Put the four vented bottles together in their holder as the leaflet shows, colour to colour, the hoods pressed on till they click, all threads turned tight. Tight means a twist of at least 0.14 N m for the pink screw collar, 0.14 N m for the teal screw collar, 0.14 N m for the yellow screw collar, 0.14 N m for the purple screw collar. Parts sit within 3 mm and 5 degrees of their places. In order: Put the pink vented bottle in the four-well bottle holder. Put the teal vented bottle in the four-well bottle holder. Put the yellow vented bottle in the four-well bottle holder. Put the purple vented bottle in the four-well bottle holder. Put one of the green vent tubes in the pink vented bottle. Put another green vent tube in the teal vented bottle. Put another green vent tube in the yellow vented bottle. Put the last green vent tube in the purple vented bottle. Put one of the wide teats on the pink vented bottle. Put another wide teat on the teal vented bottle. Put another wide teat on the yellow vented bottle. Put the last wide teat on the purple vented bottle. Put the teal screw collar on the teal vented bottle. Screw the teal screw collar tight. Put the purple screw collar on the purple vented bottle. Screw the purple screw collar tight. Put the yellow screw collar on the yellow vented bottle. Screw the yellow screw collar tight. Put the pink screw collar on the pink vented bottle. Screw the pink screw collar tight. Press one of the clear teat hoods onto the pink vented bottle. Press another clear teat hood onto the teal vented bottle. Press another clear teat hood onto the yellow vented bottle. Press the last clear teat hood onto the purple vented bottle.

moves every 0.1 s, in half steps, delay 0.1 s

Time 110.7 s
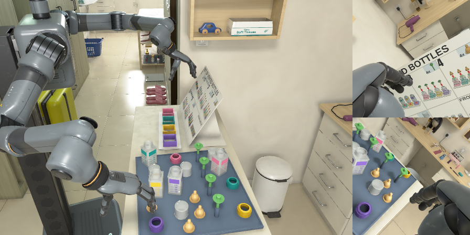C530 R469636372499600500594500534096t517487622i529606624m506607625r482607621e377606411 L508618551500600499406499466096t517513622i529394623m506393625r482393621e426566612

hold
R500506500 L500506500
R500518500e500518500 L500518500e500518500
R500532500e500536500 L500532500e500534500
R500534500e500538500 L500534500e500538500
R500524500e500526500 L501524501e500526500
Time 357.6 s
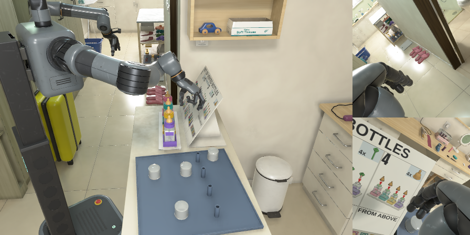C530 R519640518495600501596505473064t516507624i527587625m506587624r487540567e469575440 L402626677501600499494499400096t517513622i529394623m506393625r482393621e314554636

R564510419500492497500
R564524425500492497500
R559546432497492497500
R552568444497492497500
R540586458500492497500
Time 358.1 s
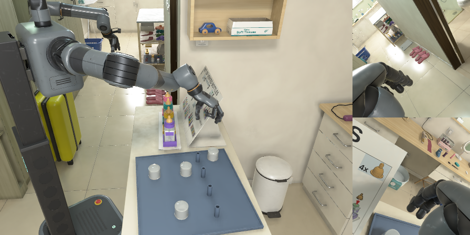C530 R536647498497600500598503482064t516507624i527587625m506587624r487540567e462566433 L402626677501600499494500400096t517513622i529394623m506393625r482393621e314554636

R527594471500492497500
R514592483499492496500
R506586492499492496500e510548513
R503566497e504540510
R501544501500496497500e500534506
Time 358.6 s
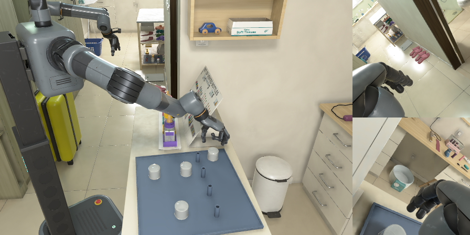C530 R543671491499600499599501490064t516507624i527587625m506587624r487540567e464578434 L402626677501600500494500400096t517513622i529394623m506393625r482393621e314554636

R499522501e500516503
hold
hold
hold
hold
Re493518496
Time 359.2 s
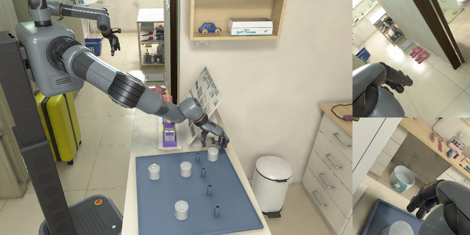C530 R543675491500600499600500491064t516507624i527587625m506587624r487540567e464583435 L402626677501600500494500400096t517513622i529394623m506393625r482393621e315554636

Re482540490
Re476550490
R501500499e473554492
Re472560497 L500500500
R501500499e469564499
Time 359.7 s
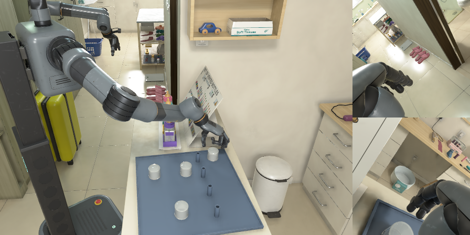C530 R543675492500600499600500491064t516507624i527587625m506587624r487540567e459592433 L402626677501600500494500400096t517513622i529394623m506393625r482393621e315554636

R501498499e466568505
R501498499e464570512
Re463572519
R500500500e463574528
R500498500499502499500e463572536
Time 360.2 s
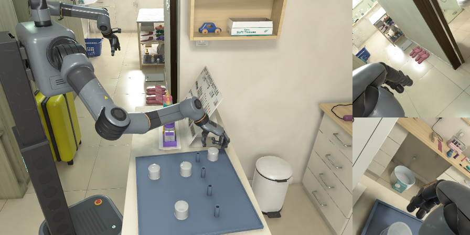C530 R543675491499600499600501491064t516507624i527587625m506587624r487540567e450611435 L402626677501600499494500400096t517513622i529394623m506393625r482393621e315554636

Re464568543
R500500500e467564552
R501500499e468560559
Re471554565
Re472550572
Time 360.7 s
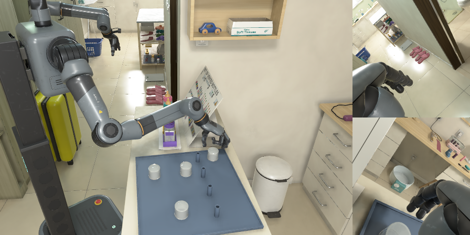C530 R543675491499600499600501491064t516507624i527587625m506587624r487540567e440629448 L402626677501600500494500400096t517513622i529394623m506393625r482393621e315554636

R500500500e475542575
Re482528559
hold
hold
hold
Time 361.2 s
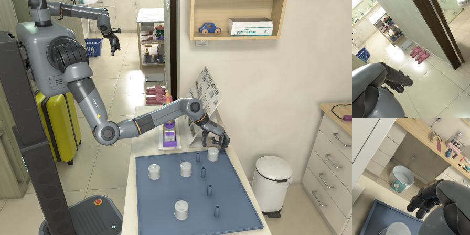C530 R543675492499600499600500491064t516507624i527587625m506587624r487540567e435639463 L402626677501600499494500400096t517513622i529394623m506393625r482393621e315554636

hold
R499518501t500501500i500499500m500498500
R499536504t500504500i500495500m500495500
R499540504
R499534501t500504500i500495500m500495500
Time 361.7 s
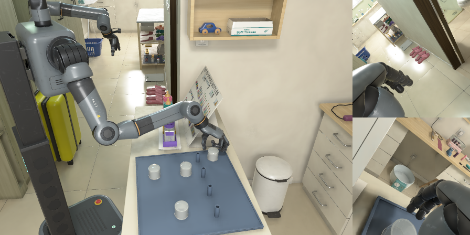C530 R542680492499600499600500491058t517509624i527584625m506584624r487540567e434639464 L402626677501600499494500400096t517513622i529394623m506393625r482393621e315554636

R499520499t500504500i500495500m500495500
R500506500501500499500t500504500i500495500m500495500
Rt500504500i500495500m500495500
Rt500504500i500495500m500495500
Rt500504500i500495500m500495500
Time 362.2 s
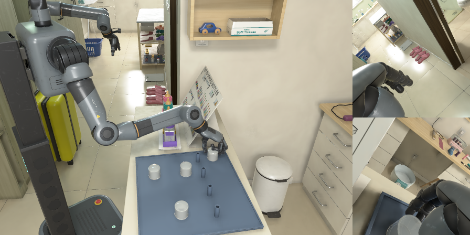C530 R542683492500600499600500491045t517514624i526576625m506576624r487540567e433639464 L402626677501600500494500400096t517513622i529394623m506393625r482393621e315554636

Rt500499500i500495500m500501500
Rt501507499i500497499m500497499
Rt502521496i499492498m500491497r500500497
Rt503534491i499486496m500485495
Rt503535490i499483496m500484495r500500497
Rt503535490i498481496m500482495r500500497
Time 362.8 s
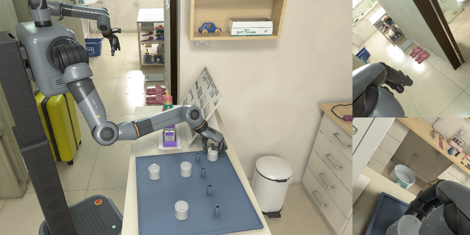C530 R542683492500600499600500491040t517517623i526574624m506574624r487540564e433639464 L402626677501600500494500400096t517513622i529394623m506393625r482393621e315554636

Rr500500497
Rm500482494r500500497
Rr500500497
hold
R500500497r500501498
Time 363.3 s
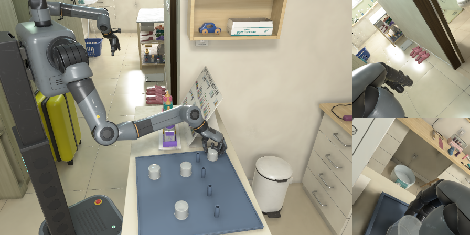C530 R542683492500600499600500491040t516517623i526573625m506574624r487540560e433639464 L402626677501600500494500400096t517513622i529394623m506393625r482393621e315554636

hold
hold
Rr500501499
hold
R500490500500498500500
R500472500500496500500
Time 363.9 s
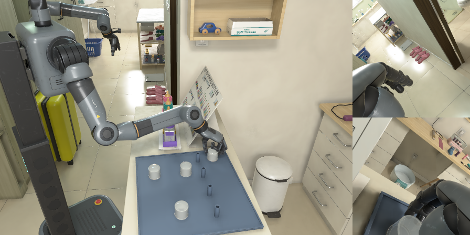C530 R542683492500600499600500491040t516517623i526573625m506574624r487542557e433639464 L402626677501600500494500400096t517513622i529394623m506393625r482393621e315554636

R499452499500494500500
R496430501500492500500
R493414507500490500500
R490402510500488500500
R484402515500486503500
